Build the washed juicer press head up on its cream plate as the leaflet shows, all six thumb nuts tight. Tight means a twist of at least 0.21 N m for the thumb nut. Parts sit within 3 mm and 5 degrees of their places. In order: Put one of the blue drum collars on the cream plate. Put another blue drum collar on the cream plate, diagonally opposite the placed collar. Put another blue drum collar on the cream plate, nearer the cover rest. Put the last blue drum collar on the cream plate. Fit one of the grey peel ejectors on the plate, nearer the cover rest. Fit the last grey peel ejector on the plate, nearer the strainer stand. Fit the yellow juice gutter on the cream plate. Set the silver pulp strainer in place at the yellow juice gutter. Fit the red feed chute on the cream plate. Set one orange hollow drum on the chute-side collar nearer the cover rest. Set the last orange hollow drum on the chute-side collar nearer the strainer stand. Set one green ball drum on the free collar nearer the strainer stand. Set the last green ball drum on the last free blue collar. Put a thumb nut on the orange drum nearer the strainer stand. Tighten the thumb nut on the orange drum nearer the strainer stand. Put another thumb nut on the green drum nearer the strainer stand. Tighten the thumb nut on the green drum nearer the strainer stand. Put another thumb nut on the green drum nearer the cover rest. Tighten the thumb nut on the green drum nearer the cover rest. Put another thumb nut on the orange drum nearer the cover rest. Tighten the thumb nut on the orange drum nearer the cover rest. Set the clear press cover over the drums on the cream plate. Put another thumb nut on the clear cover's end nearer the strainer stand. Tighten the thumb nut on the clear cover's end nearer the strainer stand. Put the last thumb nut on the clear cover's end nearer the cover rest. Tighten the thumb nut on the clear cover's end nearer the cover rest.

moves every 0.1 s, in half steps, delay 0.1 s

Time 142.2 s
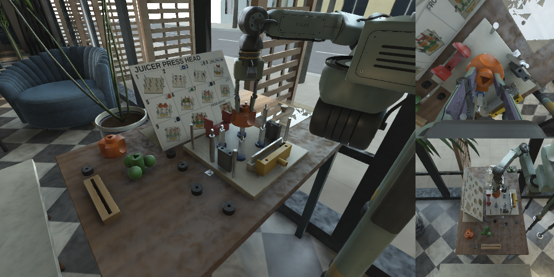C533 R533573407499600500600501495034e623522411

R500536500
R500538500
R500536500
R500528500
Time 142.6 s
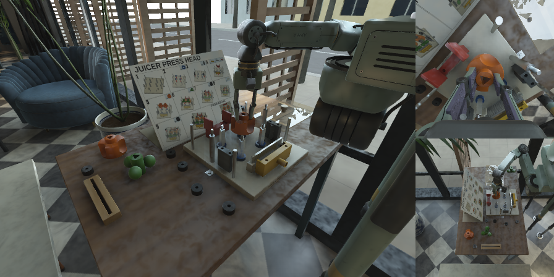C533 R533581407499600500600501495034e624526412

R500520500
R500510500
R500506500
hold
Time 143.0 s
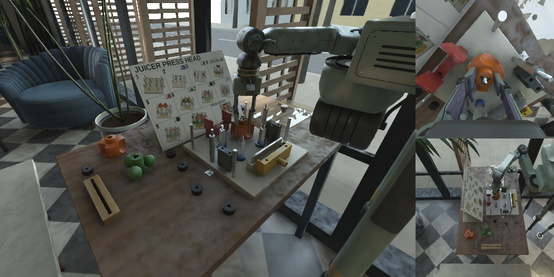C533 R533585407499600500600501495034e624528412

hold
R500504500499500498517
hold
hold
hold
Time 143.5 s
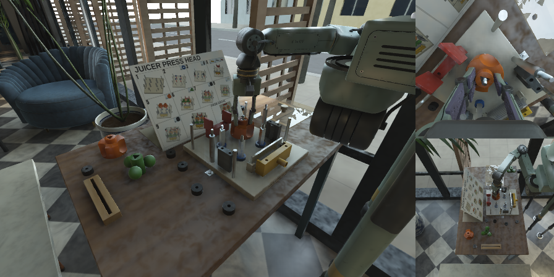C533 R533585407500600500600500495041e623528413

hold
hold
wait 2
R500486500
R500470500
